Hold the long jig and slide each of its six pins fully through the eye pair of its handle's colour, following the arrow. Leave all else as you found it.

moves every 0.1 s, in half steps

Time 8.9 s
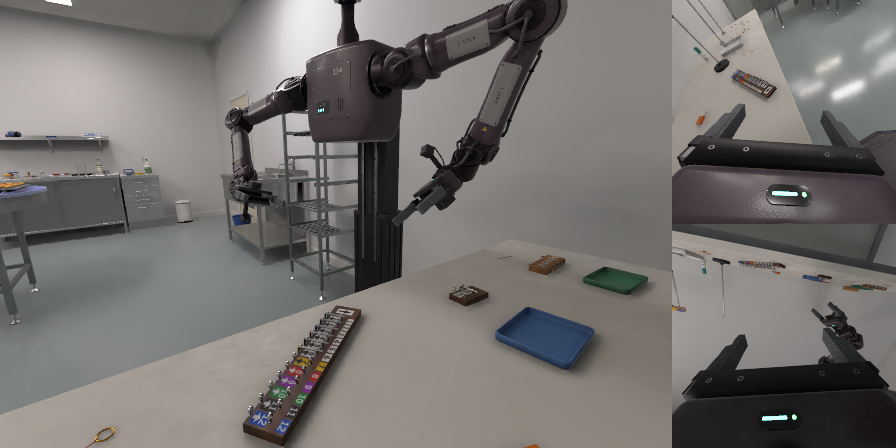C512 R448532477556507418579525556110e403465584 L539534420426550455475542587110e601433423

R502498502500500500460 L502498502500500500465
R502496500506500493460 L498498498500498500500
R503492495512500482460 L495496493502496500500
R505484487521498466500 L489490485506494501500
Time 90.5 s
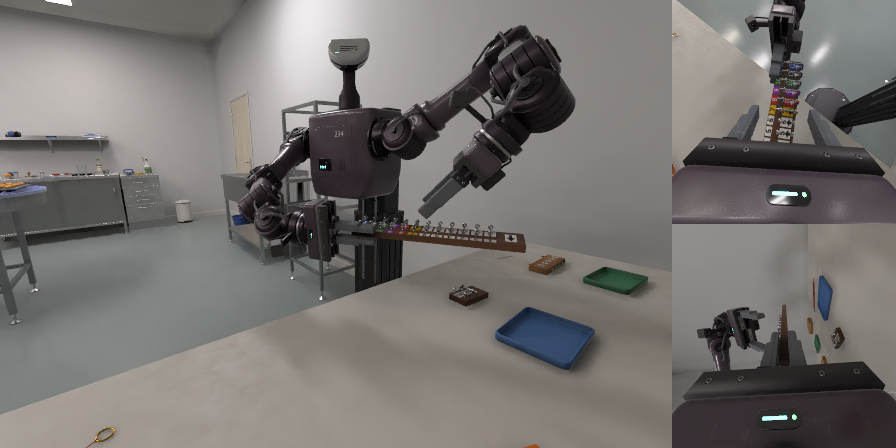C512 R517534384590500457505599510011e444520492 L538522381438572530537493593070e600446442

R501486504487498505500 L503506505498514508500
R501490504491498502500 L503516505499508504500
L503524505
L501528504
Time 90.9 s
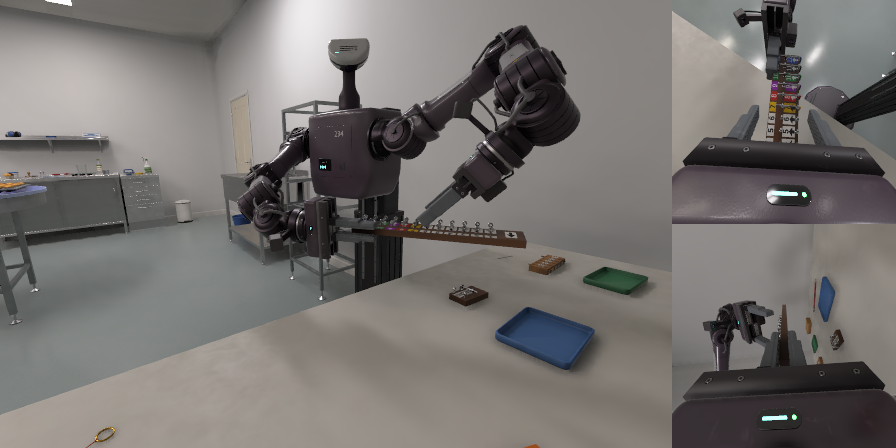C512 R517532384591500458502600505011e444519491 L538525381437571533542495591070e599447439

L501526506
L501522506
L499518504
L499510504
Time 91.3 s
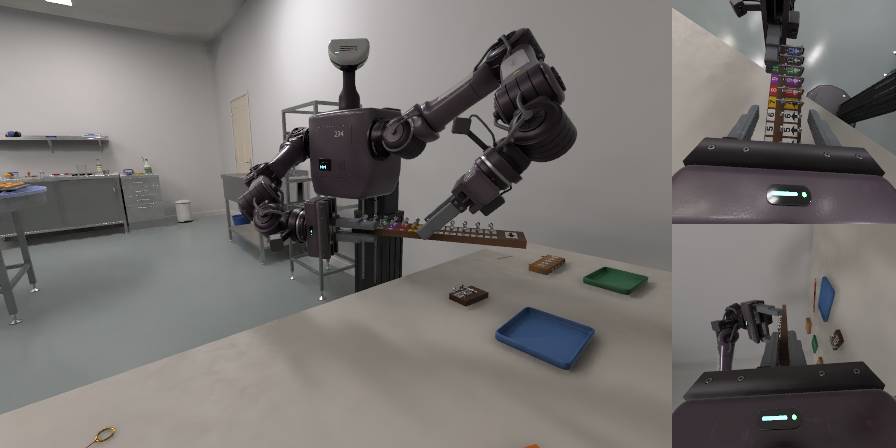C512 R517533384591500458502600505011e444519491 L538531382437571533542495591070e600449438

hold
hold
hold
hold
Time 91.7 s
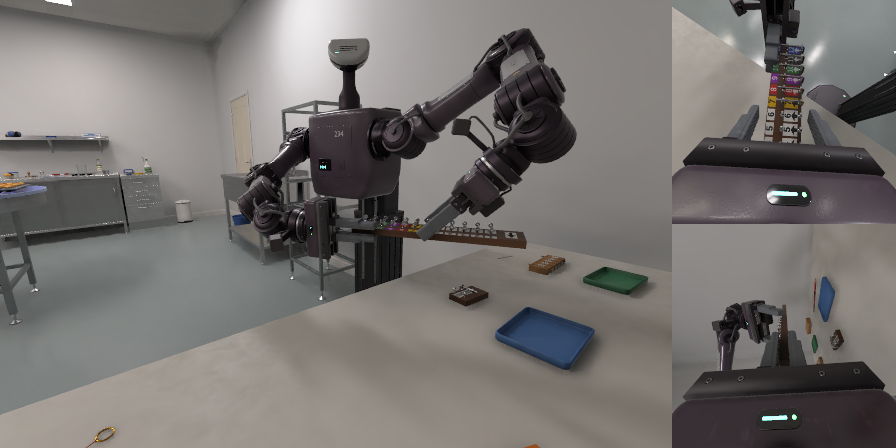C512 R517533384591500458502600505011e444519491 L538531382437571533542495591070e600449438

L499498504500500500460
L499498504500500500460
L501498504500500500460
hold
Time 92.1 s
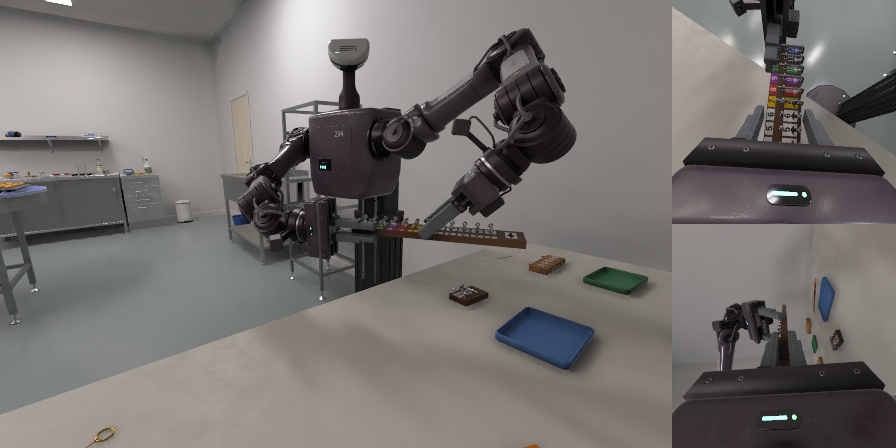C512 R517533384591500458502600505011e444519491 L538532382437571533542494591050e600449438

L499496504500500500460
L499496504500500500490
L499498504500500502490
L499498504500500502490
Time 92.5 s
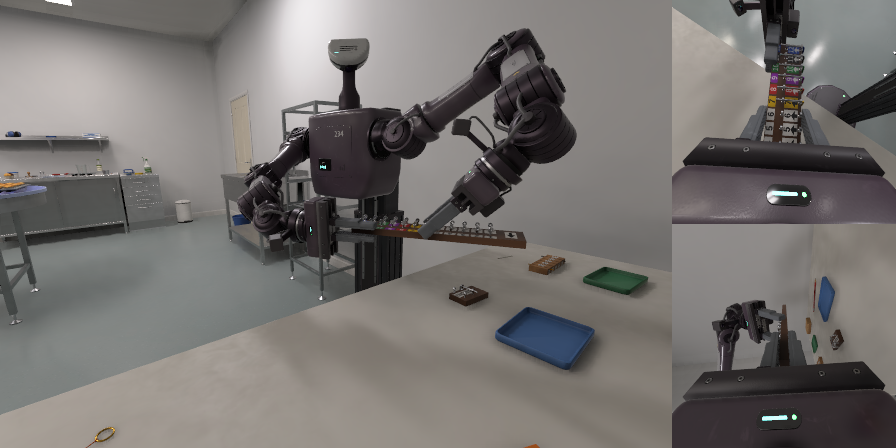C512 R517533384591500458502600505011e444519491 L538531382437571533542495591049e600449438

hold
hold
hold
hold
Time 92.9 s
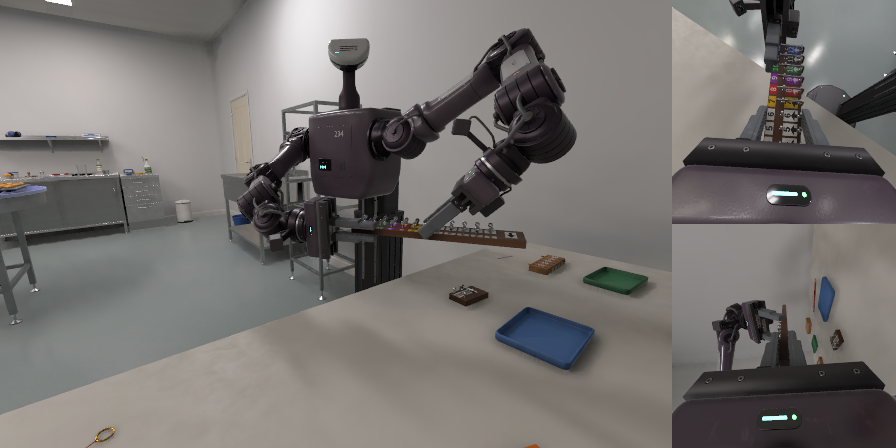C512 R517533384591500458502600505011e444519491 L538531382437571533542495591049e600449438

hold
R501496504498500498517
hold
hold
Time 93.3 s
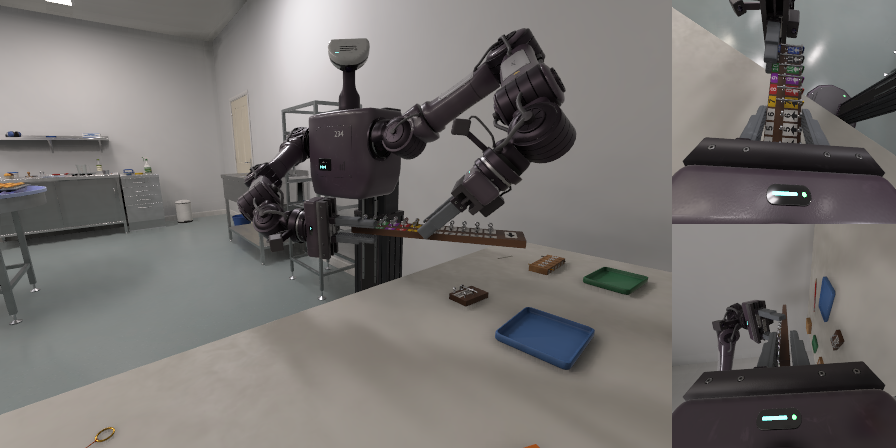C512 R517532384591499458503600504024e444519491 L538531382437570533542495591049e600449438

hold
hold
hold
R492498509
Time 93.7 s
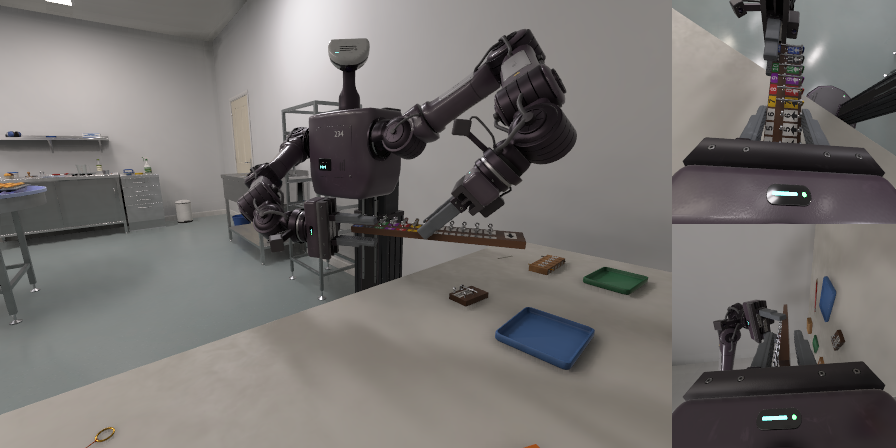C512 R517532384591499458503600504028e444519491 L538531382437570533542495591049e600449438

R481498514
R467498520
R456498524
R450498527
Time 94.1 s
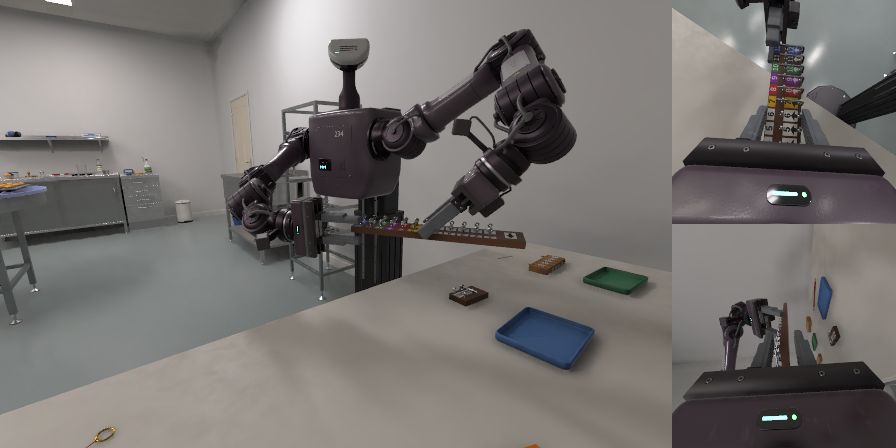C512 R509532388591499458503600504028e439521495 L538531382437570533542495591049e600449438

R449498529e461500523
R460496527500500500500 L498498500500498498500
R473496521 L493502496504492499500
R482494517 L486506491509484498500
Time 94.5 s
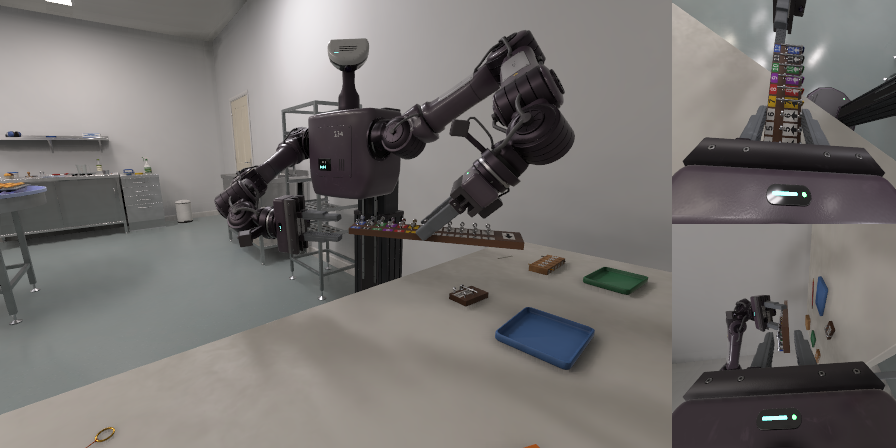C512 R501532392591499458503600505028e431522500 L537532381436570532538492592049e600450437

R486494518 L479510483513476498500
R484494519 L472512478513470497500
R482496521 L470514478513468497500
R482494521 L467512479513468498500
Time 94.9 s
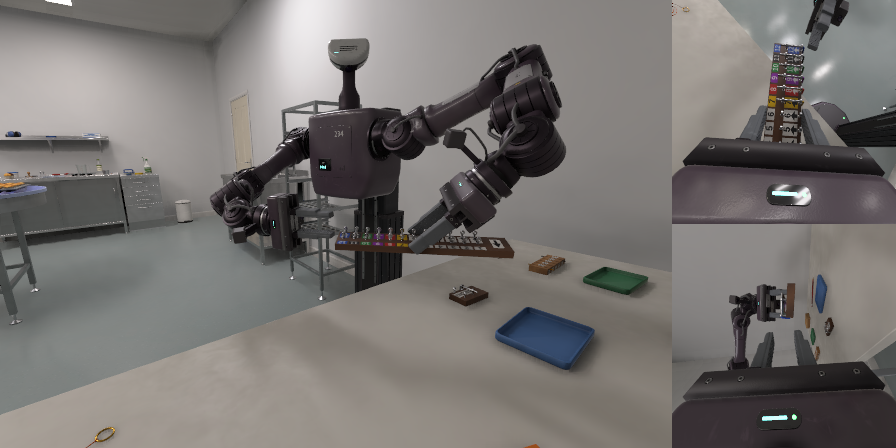C512 R497531396591499458503600505028e427523504 L531535375431568524516481597049e603457435

R482494521 L467514479513468498500
R482492521 L470514478511468498500
R482494521 L470514478509466498500
R482494521 L468514477506464499500
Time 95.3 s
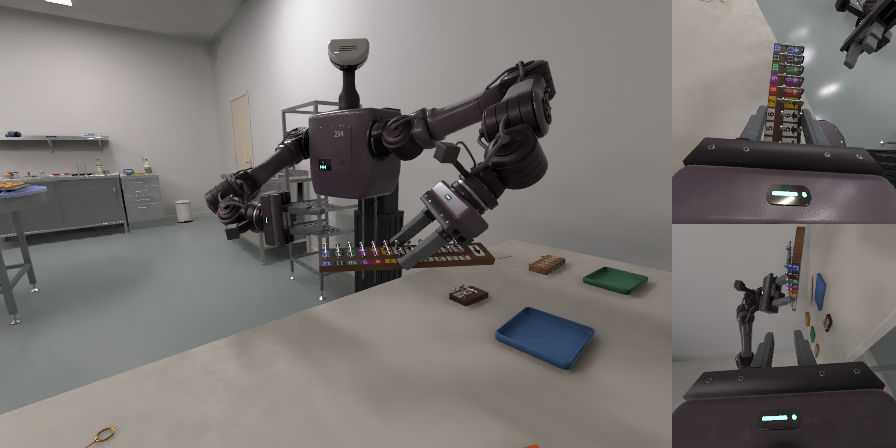C512 R493530399591499458503600505028e424524507 L523539369428568512490473596049e605465433

R482492521 L466516477502464500500
R480494520 L466516477500466500500
R482494521 L466514477500466500500
R482494521 L466514479500466500500
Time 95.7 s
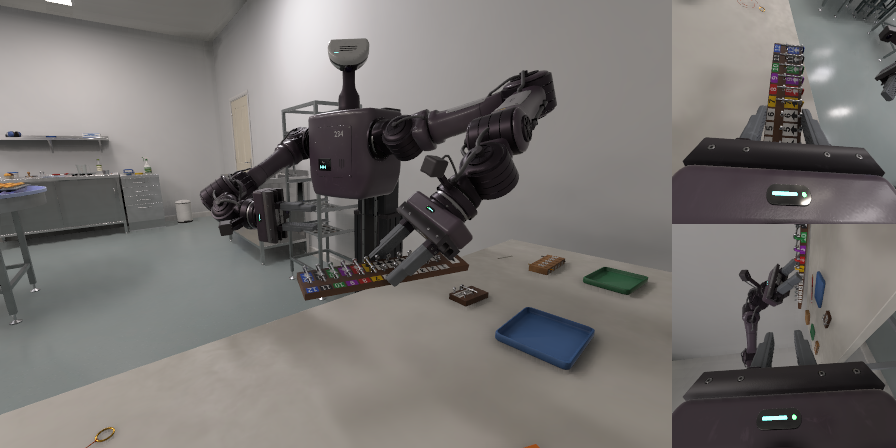C512 R489529403591499458503600505028e421525511 L516544363427568493465472589049e607470432

R482494521 L466514479498464502500
R482494521 L468514477498464500500
R482492519 L466514479500466500500
R482494519 L466514479500466500500
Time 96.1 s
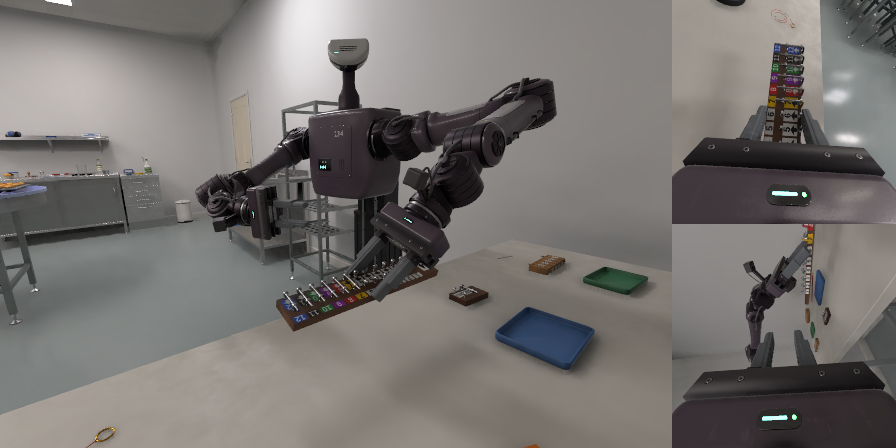C512 R484528407591499458503600505028e418526515 L508547358432568473442472576049e606474430

R482494521 L466516479498464500500
R480494520 L463514480498464500500
R482494521 L463514480500466500500
R482494521 L466514479500466502500
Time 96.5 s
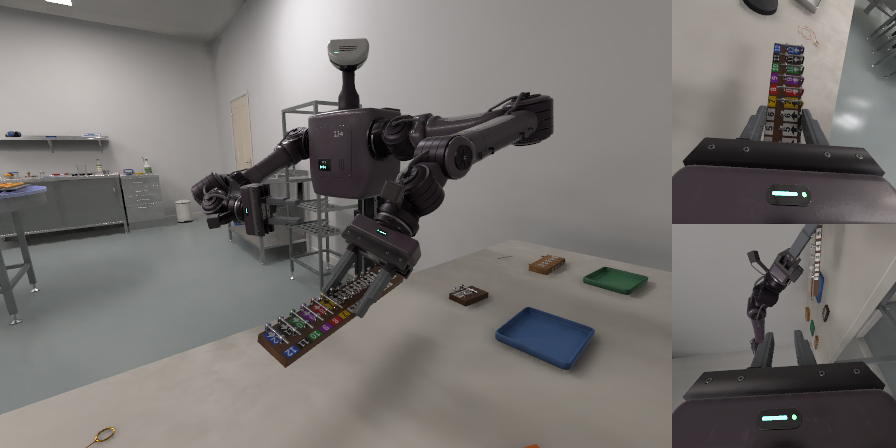C512 R480528411591499458503600505028e415526519 L500552352442568455423472558049e602483424

R482494519 L464514478498466500500
R482494519 L465520483498466500500
R482494521 L468530485500468500500
R482494521 L478538489500478500500
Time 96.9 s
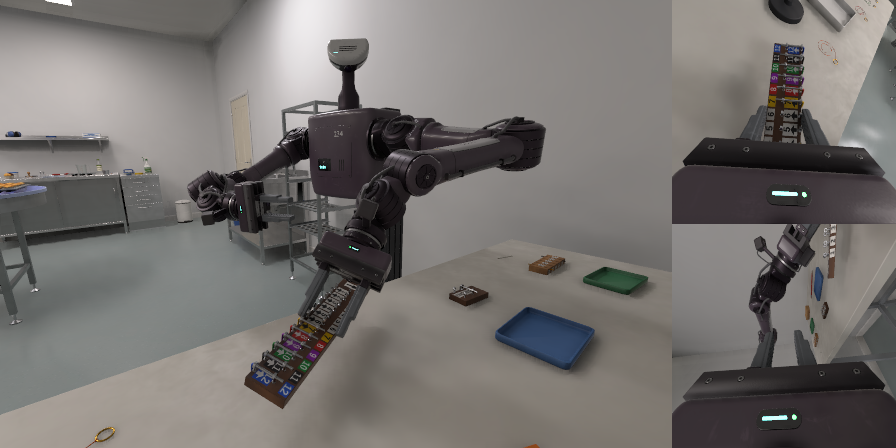C512 R475527414591499458503600505028e413526523 L492558347455568442411472537049e595496417

R484494519e487490512 L489538496498490500500
R484494519 L498530502496498497500
R486494520 L501518504496500489500
R486496518 L499510504493500484500
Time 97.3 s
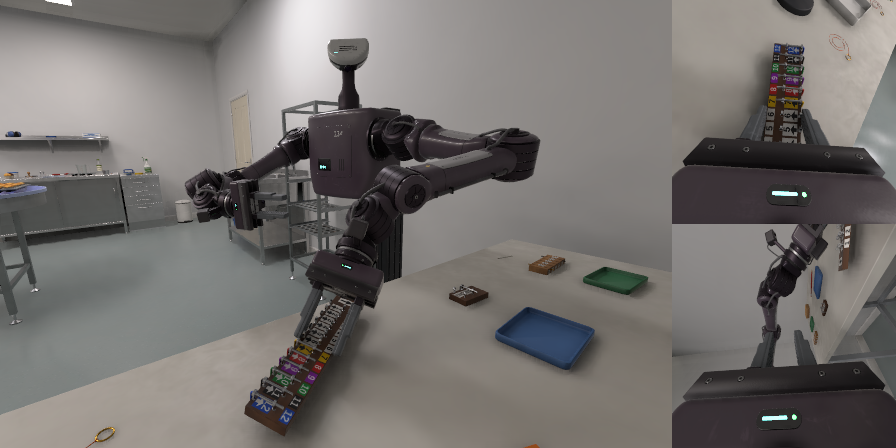C512 R472526418591499458503600505028e410525526 L492564347460569440409478535049e591501415

R487494514 L497508504493500484500
R487494512 L499508504493500484500
R489496512 L499508504493500482500
R494498511 L499508504493500482500
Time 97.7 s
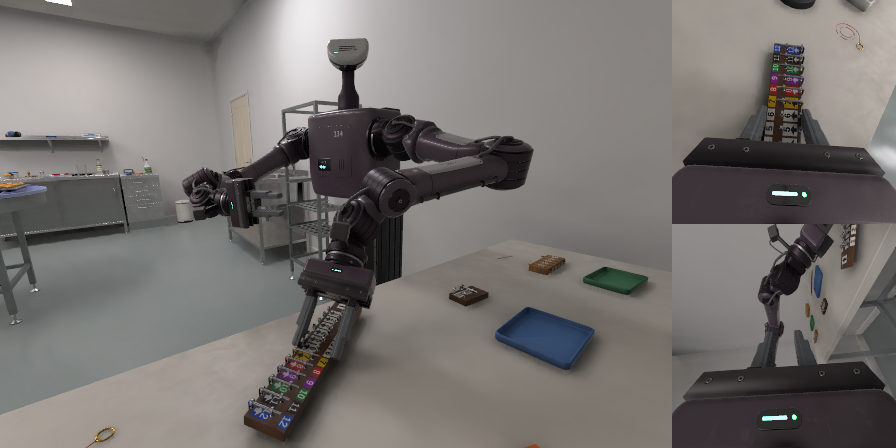C512 R469525420591499458503600504028e409525529 L491567347469571436407492536049e587505414

R496498509 L499508504493500484500
R494496509 L499506504494500489500
R494496509 L499504504
R496498507 L500502502
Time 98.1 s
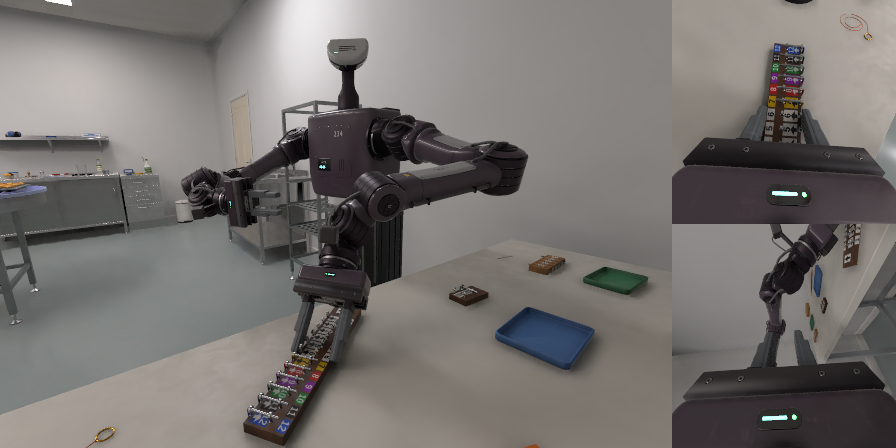C512 R468525421591499458503600505028e408524530 L491569347474571434407500536049e584507413

hold
hold
hold
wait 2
L502500502
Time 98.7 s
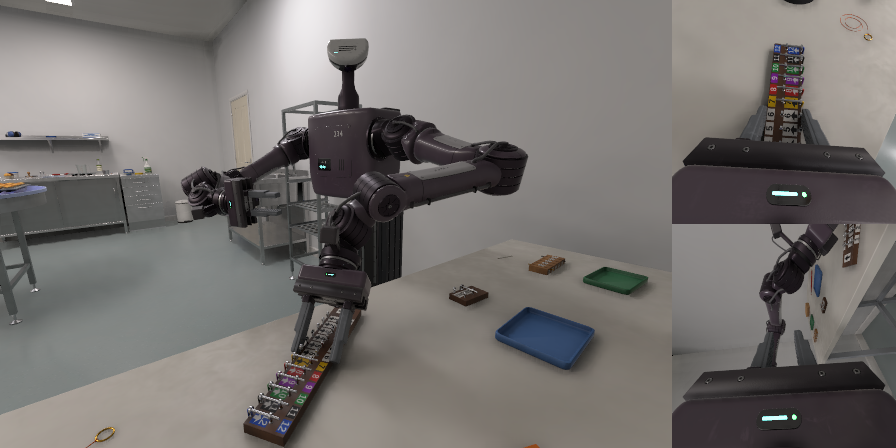C512 R468525421591499458503600505028e408524530 L491569347474570434407500536049e584507413

R502500502
hold
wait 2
L502500502500500500521
hold
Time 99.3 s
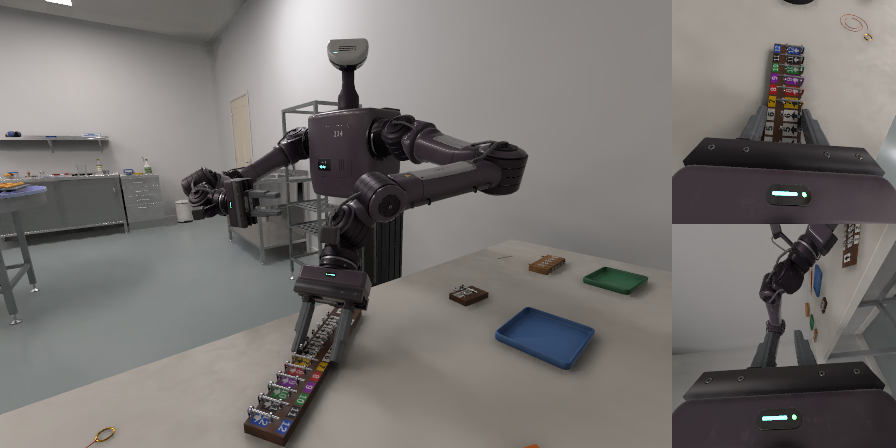C512 R468525421591499458503600504028e408525530 L491569347474570434407500536049e584507413

hold
hold
hold
hold
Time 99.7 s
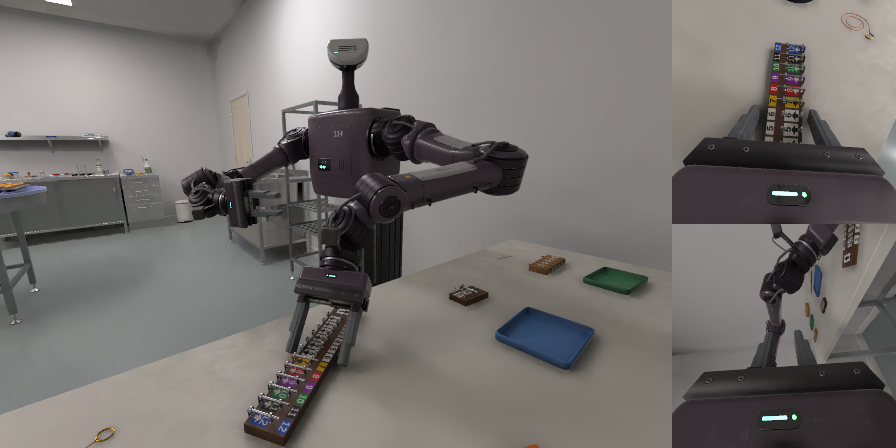C512 R468525421591499458503600505028e408525530 L491569347474571434407500536070e584507413

L501486504
L502466509
L507444518
L512430533
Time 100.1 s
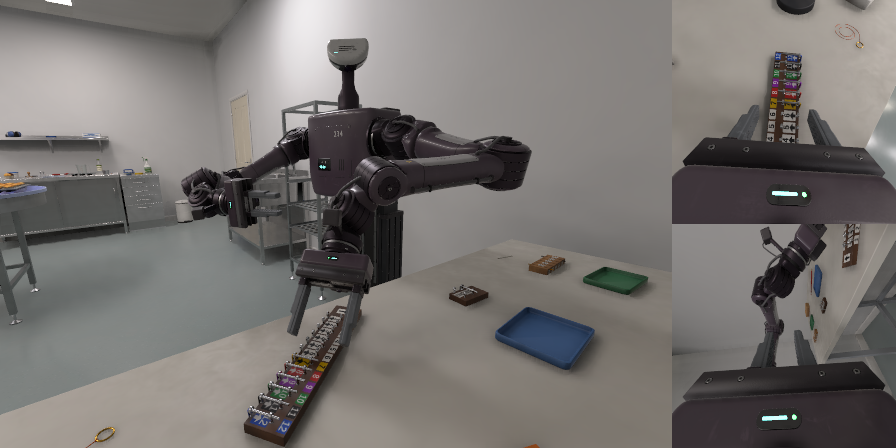C512 R468525421591499458503600505028e408525530 L492561350474570434407500536070e585505413

L519422549
L522420562
L523430560
L518448544
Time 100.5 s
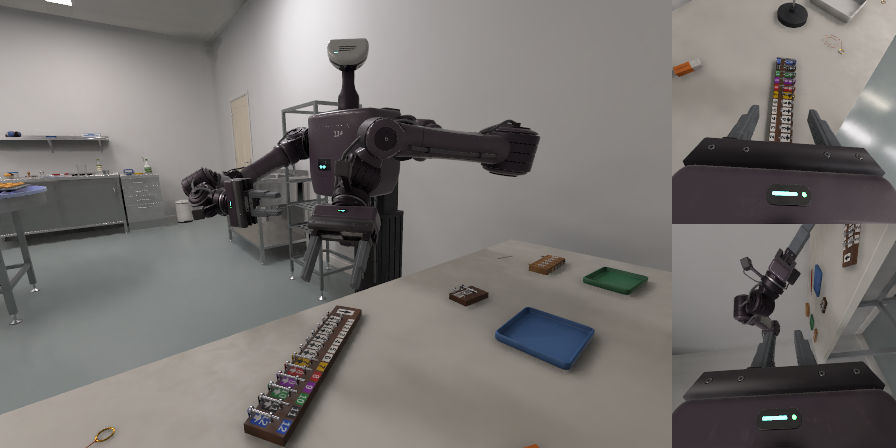C512 R468525421591499458503600504028e408525530 L496546360474570434407500537070e590499414

L511470527
R500498502 L504486511
hold
L501500504
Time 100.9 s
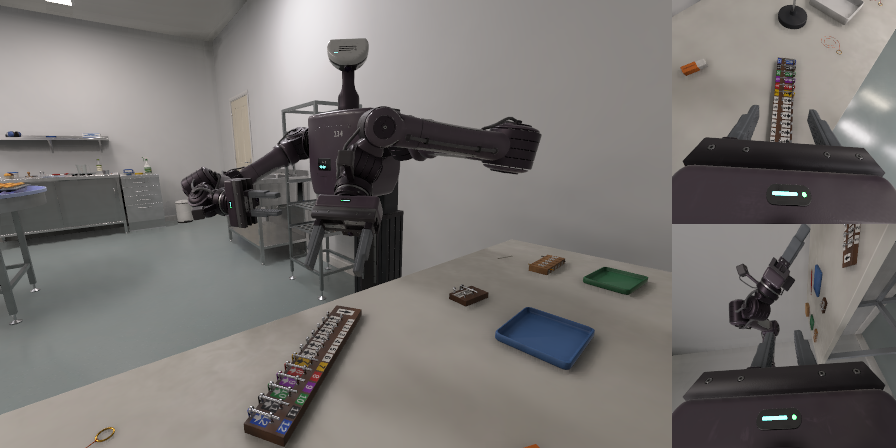C512 R468525421591499458503600505028e408524530 L498542363474570434407500536070e590497414

hold
hold
hold
hold
L497496504
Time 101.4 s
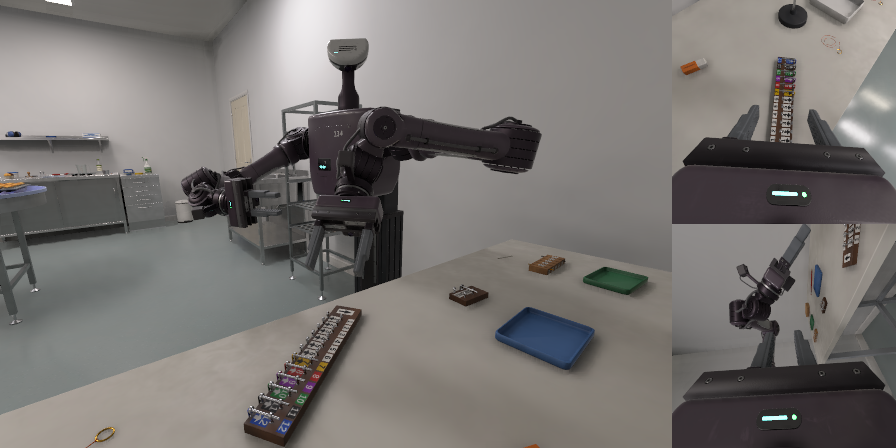C512 R468525421591499458503600505028e408524530 L498543363474570434407500536070e590497414

hold
hold
hold
hold
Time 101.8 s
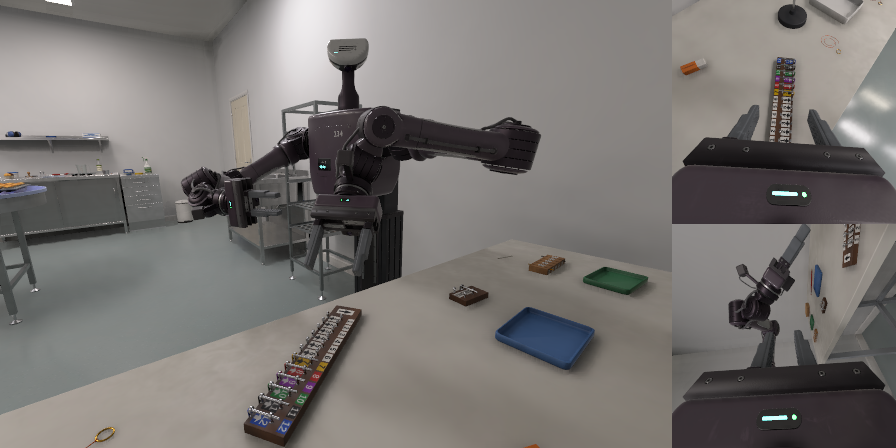C512 R468525421591499458503600505028e408524530 L497542364474570434407500536070e590498414

hold
hold
hold
hold
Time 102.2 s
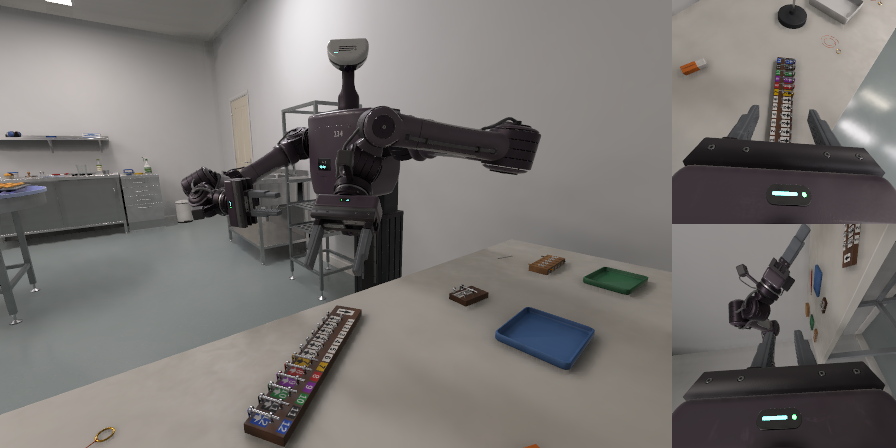C512 R468525421591499458503600505028e408524530 L497542364474570434407500536070e590498414

done
